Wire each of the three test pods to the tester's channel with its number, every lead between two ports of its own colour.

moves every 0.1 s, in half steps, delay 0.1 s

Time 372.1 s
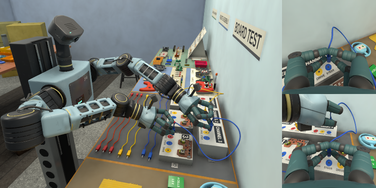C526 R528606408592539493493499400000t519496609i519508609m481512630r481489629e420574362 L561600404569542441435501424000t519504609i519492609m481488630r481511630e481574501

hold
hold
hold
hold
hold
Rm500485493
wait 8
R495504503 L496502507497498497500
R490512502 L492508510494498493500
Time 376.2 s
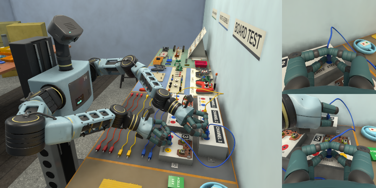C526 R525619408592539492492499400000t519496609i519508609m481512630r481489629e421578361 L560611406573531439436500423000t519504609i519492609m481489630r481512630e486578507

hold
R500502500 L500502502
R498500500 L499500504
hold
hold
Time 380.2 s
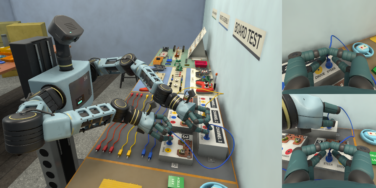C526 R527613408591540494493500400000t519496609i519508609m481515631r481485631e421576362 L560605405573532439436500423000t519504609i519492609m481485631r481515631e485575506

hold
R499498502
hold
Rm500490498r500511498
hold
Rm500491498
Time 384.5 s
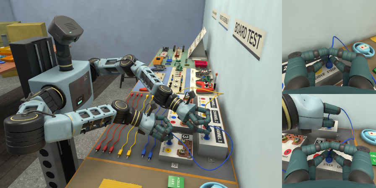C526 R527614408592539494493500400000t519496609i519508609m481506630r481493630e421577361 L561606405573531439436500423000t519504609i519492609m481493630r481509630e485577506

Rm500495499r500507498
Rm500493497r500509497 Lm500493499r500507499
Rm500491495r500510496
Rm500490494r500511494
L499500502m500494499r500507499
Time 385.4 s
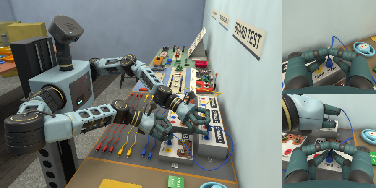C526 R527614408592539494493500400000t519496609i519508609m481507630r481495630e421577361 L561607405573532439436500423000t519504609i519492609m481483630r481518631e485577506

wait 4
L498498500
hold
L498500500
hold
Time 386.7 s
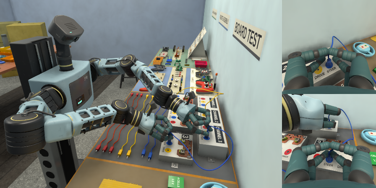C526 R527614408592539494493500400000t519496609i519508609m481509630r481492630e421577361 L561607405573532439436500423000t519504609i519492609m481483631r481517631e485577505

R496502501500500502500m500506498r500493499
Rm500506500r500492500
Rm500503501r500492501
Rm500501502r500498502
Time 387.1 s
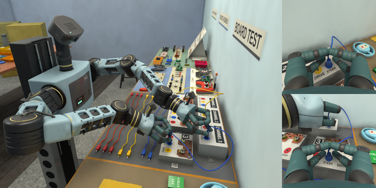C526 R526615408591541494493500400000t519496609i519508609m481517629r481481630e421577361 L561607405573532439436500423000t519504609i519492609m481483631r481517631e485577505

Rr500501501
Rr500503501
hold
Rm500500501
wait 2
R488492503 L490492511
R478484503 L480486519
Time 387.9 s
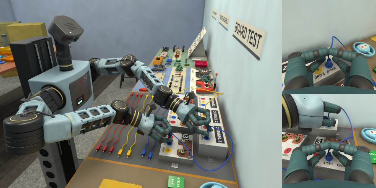C526 R526615408591541494493500400000t519496609i519508609m481517631r481483631e420577361 L561607405573532439436500423000t519504609i519492609m481483631r481517631e485577506

R464472505497498503500e472490494 L470478530500502500500
R458464504494496508500e466486494 L464474538504504501500
R458460504490492511500e461486493 L463472544509506502500
R462460503489488515500e464484496 L465472550514506505500
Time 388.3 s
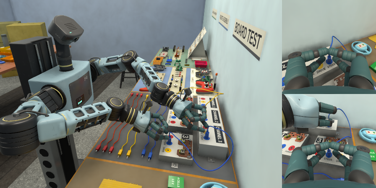C526 R522611409591542494494498400000t519496609i519508609m481517631r481483631e416576360 L557604409572532439435501424000t519504609i519492609m481483631r481517631e487572512

R464458503486484520500 L462468563520510507500e489428558
R462452503481480525500 L457462576527514510500e482420568
R460446504478476528500 L453458585533518510500
R458444506476474530500 L452458590535518510500
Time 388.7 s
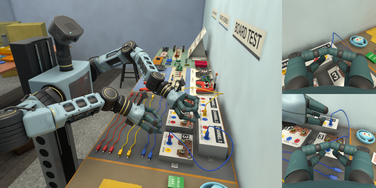C526 R514603409585553498505489401000t519496609i519508609m481517631r481483631e409572360 L549598420567542439430508429000t519504609i519492609m481483631r481517631e485557526

R460448504477474532500 L451458588536518512500
R458452504477474532500 L453460585536518512500
R456458505477474532500 L450464584534518512500
R454466505477474532500 L450470584534518512500
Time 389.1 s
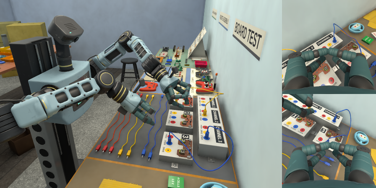C526 R507595409574567503523478405000t519496609i519508609m481517631r481483631e407568361 L542592435558558443423517439000t519504609i519492609m481483631r481517631e482550539

R454476505476474530500 L449478588536520512500
R453484503476476530500 L448488593538520511500
R453492501478478530500 L446498600540522513500
R453498501478478530500e502478510 L442510602540522513500
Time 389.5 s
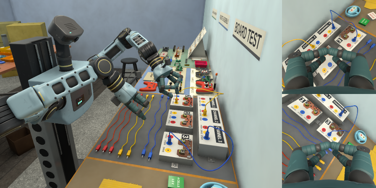C526 R499591409560580503542471414000t519496609i519508609m481517631r481483631e407565362 L533589450548572451416524452000t519504609i519492609m481483631r481517631e480549551

R451506502478478528500 L440516607543522514500
R449512502478478528500 L438522608543520514500e481498556
R447518501478478528500 L438524610543520514500e478498553
R445522501480478527500 L438526608543520514500e477500551
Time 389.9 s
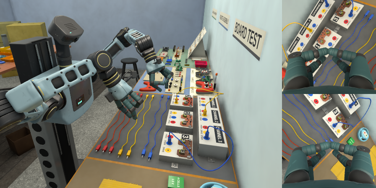C526 R490592409547589499558469424000t519496609i519508609m481517631r481483631e407562363 L523592468538585464409527469000t519504609i519492609m481483631r481517631e476549562

R445524501480478527500 L438526608543522514500e479506548
R445524501480480527500 L438526610543522514500e480508546
R445526501478480528500 L440526609543522514500e478508546
R445526501478478528500 L438528610543520514500
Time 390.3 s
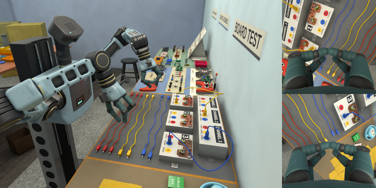C526 R480597409532594493571471436000t519496609i519508609m481517631r481483631e407562364 L512596487528594482404526487000t519504609i519492609m481483631r481517631e472550571

R445526501480478527500 L438528610543520514500
R447526501480480527500 L436528610543520514500
R451526500481480525500 L436530610543522514500
R452528499481480525500 L438532608543522514500e477518541
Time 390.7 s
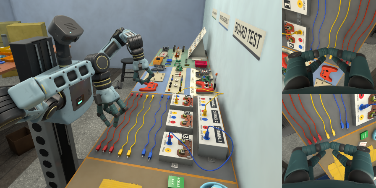C526 R471602409519597485583476450000t519496609i519508609m481517631r481483631e408561364 L501601506520598502402520504000t519504609i519492609m481483631r481517631e468553580

R452532499481480525500 L443536598540520513500
R451538500480478527500 L451538586536516512500
R451546502478478530500 L456544574533514510500
R455552501476476530500e528486512 L461548567531514511500
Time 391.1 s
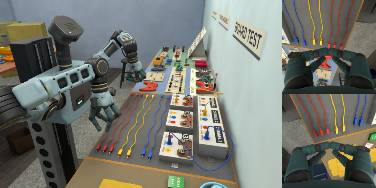C526 R462608409506597475592484463000t519496609i519508609m481517631r481483631e410560365 L492608523515596521402511519000t519504609i519492609m481483631r481517631e465557586

R461552501478478528500e532486515 L465550560527514510500
R467548500481480525500e530488513 L470546553525512508500
R475538500486486520500 L474536539518508506500
R484526500491490513500 L482526527514506505500
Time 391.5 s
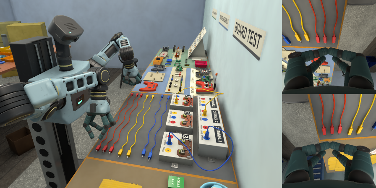C526 R456615408496593464597495475000t519496609i519508609m481517631r481483631e414559366 L487615533513593534404504527000t519504609i519492609m481483631r481517631e464560589

R490514500496494507500 L489514515
hold
hold
R498500500
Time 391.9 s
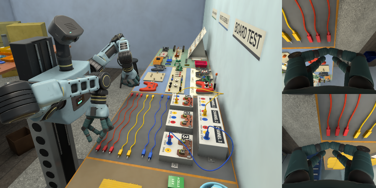C526 R454619408492591460598500480000t519496609i519508609m481517631r481483631e416558368 L485619536512591539404500529000t519504609i519492609m481483631r481517631e464562590

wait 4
L498500499
hold
hold
L500500500
hold
hold
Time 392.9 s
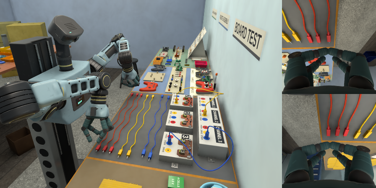C526 R454619408492591460598500480000t519496609i519508609m481517631r481483631e416558367 L485619536512591539404500529000t519504609i519492609m481483631r481517631e465562589

hold
R500508508500504500500 L496506493502498500500
R502516518500508500500 L492516483502494500500
R505528530500514500500 L489528472500490500500e523476466
R507536537500516500500 L487536464500488500500
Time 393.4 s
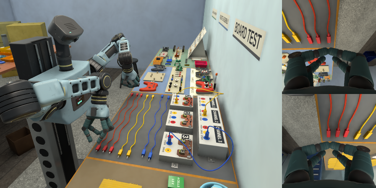C526 R455621410491591460597500477000t519496609i519508609m481517631r481483631e420557369 L485620534511591540404500527000t519504609i519492609m481483631r481517631e467560586

R504536534500516500500 L488536466498490500500
R502532526500512498500 L490532474498492500500
R500526516501508498500 L492526485
R498524511 L496524491
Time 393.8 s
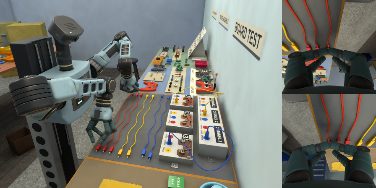C526 R456626415487591461595500469000t519496609i519508609m481517631r481483631e426556373 L483626529509591541402500522000t519504609i519492609m481483631r481517631e471557581

R497522505 L495524497500498500500
R497522503 L496522499
R492516502 L494516501
R488508503e499496502 L492508502
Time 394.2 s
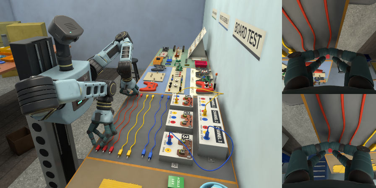C526 R456631416487591461595499468000t519496609i519508609m481517631r481483631e429557373 L482631528508591541402500521000t519504609i519492609m481483631r481517631e473558579

R486502503 L490502502
R486502503 L490500502
R492504502 L496504501
R500506500 L502506500
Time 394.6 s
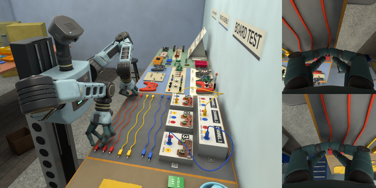C526 R454632417488591461595499468000t519496609i519508609m481517631r481483631e428556374 L481631529508591541402500520000t519504609i519492609m481483631r481517631e473559579

R502506500 L504506499
hold
hold
hold
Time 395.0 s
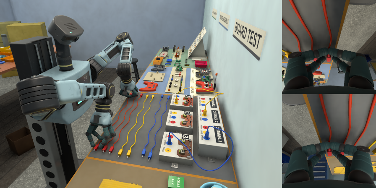C526 R454632417487591461595499468000t519496609i519508609m481517631r481483631e429556374 L482632529508591541402500520000t519504609i519492609m481483631r481517631e473559579

hold
Rm500499499 Lm500507501r500493500
Lm500513496r500486495
Lm500514495r500486495
Lm500515493r500485493
Rm500501501 Lm500515493r500485493
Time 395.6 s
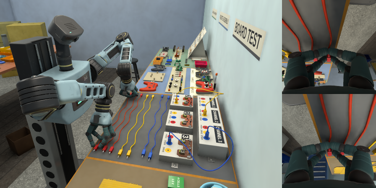C526 R454632417487591461595500468000t519496609i519508609m481516630r481483631e429556374 L482632528508591541402500520000t519504609i519492609m481488630r481512630e473559579

hold
hold
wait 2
Rm500486495r500514496
Rm500485495
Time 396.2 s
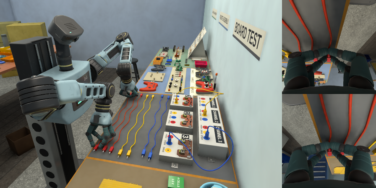C526 R454632417487591461595499468000t519496609i519508609m481515631r481485631e429556374 L482632529508591541402500520000t519504609i519492609m481488630r481511630e473559579

Rm500487495r500512496
hold
hold
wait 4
R498486500 L498486499
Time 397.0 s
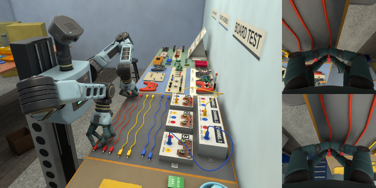C526 R454633417487591461595499468000t519496609i519508609m481512630r481488630e429556374 L482632528508591541402500520000t519504609i519492609m481488630r481511630e473559579

R501470504 L499470496498500499500
R512450507503504495500 L506446492493496496500e478484511
R526434514504508491500 L516430490488492493500
R550424521510516481500 L528422489481486490500
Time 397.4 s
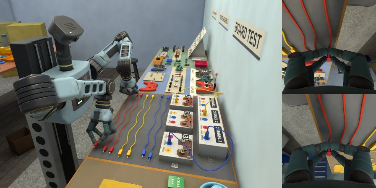C526 R456625418489592463594498466000t519496609i519508609m481512630r481488630e427555374 L483625527509592537402502519000t519504609i519492609m481488630r481511630e470557581

R570420526512520474500 L538422487476482487500
R585422529517526469500e494478516 L546426487472480486500
R590424530519526467500e498476519 L550428486470478485500
R591426529518528465500e501478520 L552428487469478483500
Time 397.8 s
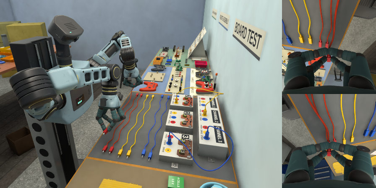C526 R470612423499596472587487453000t519496609i519508609m481512630r481488630e426551376 L491612525513596524401512506000t519504609i519492609m481488630r481511630e466558586

R591426529518528463500e507480521 L551428488467478483500
R591428527518528463500e510480524 L552428487467478483500
R591428527518528463500 L552428487467476481500
R591428527518526463500 L552428487467476481500
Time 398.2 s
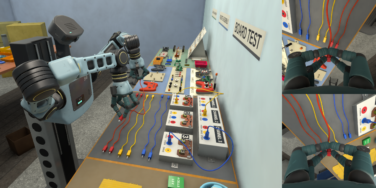C526 R486600428516597481574476437000t519496609i519508609m481512630r481488630e427547381 L500600522520598507403521490000t519504609i519492609m481488630r481511630e463559589

R591428527518526463500 L551428490467476481500
R589428528518528463500 L553430489467476483500e489498507
R589430528518528463500 L553434489467476481500e495502503
R591436527520528462500 L555440489467476481500e503508503
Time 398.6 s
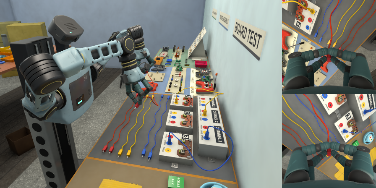C526 R502587433533594487557470423000t519496609i519508609m481512630r481488630e430544386 L510588520530595491408526471000t519504609i519492609m481488630r481511630e461559590

R593444527520528462500 L557450490467478481500
R596458524518528463500 L560462492469478483500
R600470523518528463500e530496538 L560472492469480483500
R604484520517526461500e532500540 L560480494472480484500
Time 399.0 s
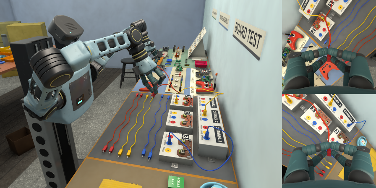C526 R519579438550586490536469412000t519496609i519508609m481512630r481488630e435543392 L521580518541589478416528454000t519504609i519492609m481488630r481511630e462561590

R606494520517526461500e537504541 L562488493472480484500
R608502519517528461500e541508543 L565496495472480484500
R609506519520528462500e544514547 L564502493472480484500
R609506519520528462500 L564506493472480484500
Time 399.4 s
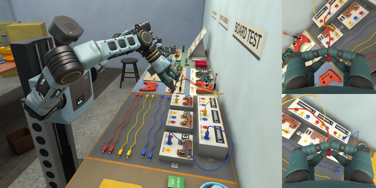C526 R536578441563577490517473405000t519496609i519508609m481512630r481488630e440543398 L531579517550581471423526441000t519504609i519492609m481488630r481511630e463563591

R608508519517526461500 L564508493472480484500
R606508520517528461500 L560510492472480484500
R604512522517528461500 L555514491472480484500
R594516524518526463500 L548520484472480484500
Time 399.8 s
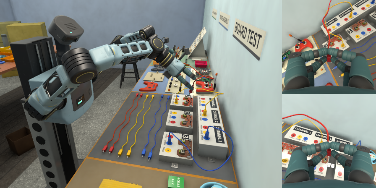C526 R558579445577561485494483402000t519496609i519508609m481512630r481488630e451548411 L544580515562570464435520427000t519504609i519492609m481488630r481511630e464567592

R583522527516524465500 L542526479469478483500
R563530530515520470500 L530538470467476481500
R545536532512518472500 L517550461465476482500e505518505
R529546534510516475500e527540543 L503564452465476482500e510518500
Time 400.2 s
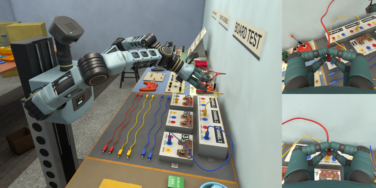C526 R570583450585549479479495402000t519496609i519508609m481512630r481488630e457555421 L551586511574556462447511416000t519504609i519492609m481488630r481511630e465570593

R518556533509516479500e527544537 L491576447467478481500e517518496
R513562528506512484500e527550526 L488586449474484486500
R511564520505506488500e524548515 L490588459481490490500
R509554512502502493500e519542510 L496574474
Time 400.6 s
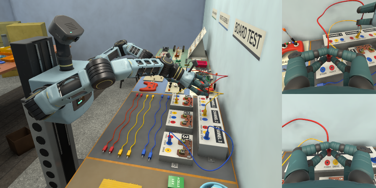C526 R574593455587541474471502404000t519496609i519508609m481512630r481488630e462562426 L550600503582543462458501409000t519504609i519492609m481488630r481511630e469573591

R505538505 L499554486
R500520502 L498528492
L497512497
hold
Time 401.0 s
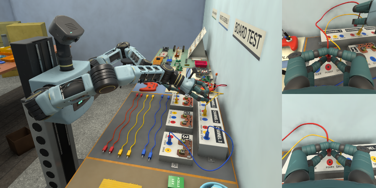C526 R575598455588540474471503404000t519496609i519508609m481512630r481488630e463566427 L550607502583541462458500409000t519504609i519492609m481488630r481511630e471576591

hold
L498498499
hold
hold
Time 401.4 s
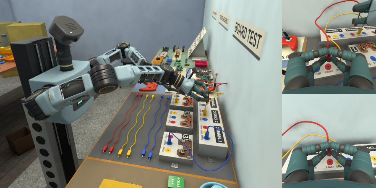C526 R575599455588540474471503404000t519496609i519508609m481512630r481488630e463566427 L550607501583541462458500409000t519504609i519492609m481488630r481511630e471576591

hold
R497498497 L497496497
R497498495
hold
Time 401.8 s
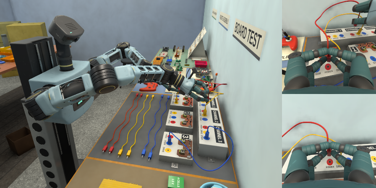C526 R575598455588540474471503404000t519496609i519508609m481512630r481488630e463566427 L550607501583541462458500409000t519504609i519492609m481488630r481511630e471575590

hold
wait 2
R492508500 L494506501
R488516503 L491514504
R484526504 L489524507500498498500
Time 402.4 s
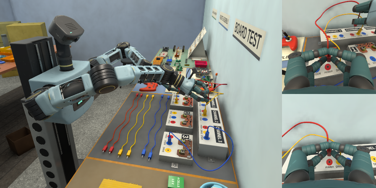C526 R574599455588540474471503404000t519496609i519508609m481512630r481488630e463565426 L550607501583541462458500409000t519504609i519492609m481488630r481511630e471576591

R484530504e508516490 L487528507
R486530503500502502500e508522490 L489528507
R490524500 L493524504
R494520499 L496520501
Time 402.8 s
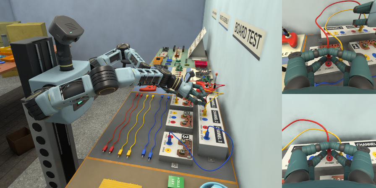C526 R572604456588541474471502404000t519496609i519508609m481512630r481488630e464568425 L548612503583540462459500409000t519504609i519492609m481488630r481511630e470579592

R498516499 L500516500
R501514498 L501512498
R503514497 L503512497
R501512498 L503512497
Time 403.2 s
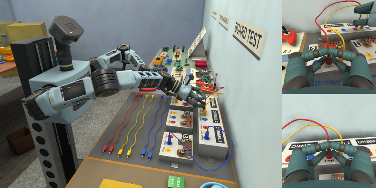C526 R572607456587541474470502405000t519496609i519508609m481512630r481488630e464569425 L549615503583540462459500409000t519504609i519492609m481488630r481511630e471579592

R500512498 L501512498
R500510498 L501510498
hold
hold
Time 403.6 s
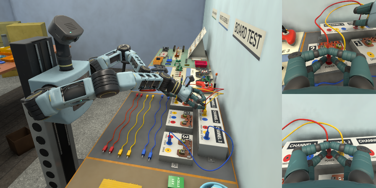C526 R573609456587541474470502405000t519496609i519508609m481512630r481488630e465570425 L549616503583540462459500409000t519504609i519492609m481488630r481511630e471580591

hold
hold
hold
hold
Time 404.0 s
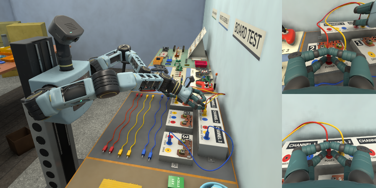C526 R573609456587541474470502405000t519496609i519508609m481512630r481488630e465570425 L549617503583541462459500409000t519504609i519492609m481488630r481511630e471580591

hold
hold
hold
hold
